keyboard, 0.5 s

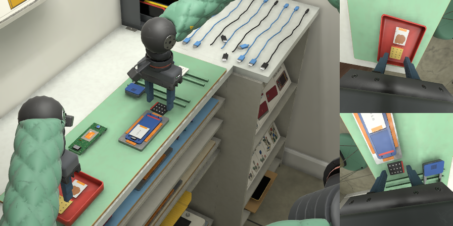R -25 866 1045, 0 100 0, -84 0 55, 54. L -241 841 711, 0 100 0, 86 0 -50, 43. Camera 901, 0 66 75, 100 0 0

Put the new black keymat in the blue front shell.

R> a1 f11 s2 x19 L> s1
